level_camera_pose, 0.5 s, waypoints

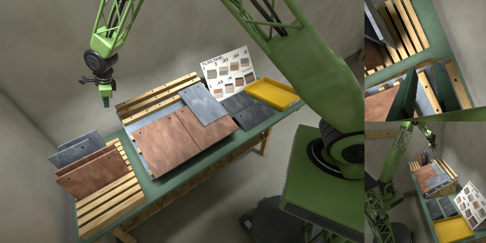R -423 416 662, -40 91 14, -33 -28 90, 27. Camera 712, -10 65 75, 99 15 0
R394604416460591514467472590027

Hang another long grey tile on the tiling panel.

R390604403459591512462472588027
